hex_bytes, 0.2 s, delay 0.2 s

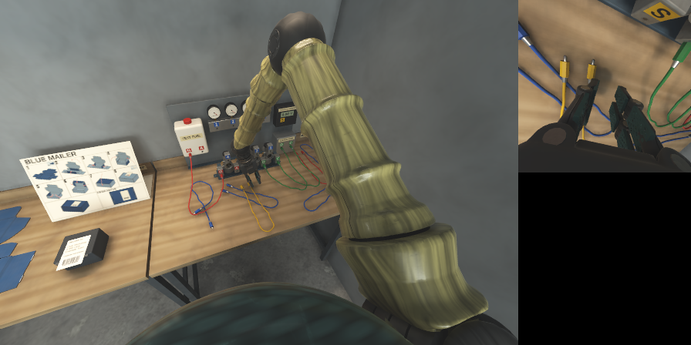R -26 700 667, 25 97 0, 91 -24 35, 30. Base. Head -17 44. Camera 759, 0 69 72, 100 0 0

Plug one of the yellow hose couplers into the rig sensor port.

8217DF7FC8EC88C891BC2800800800800800
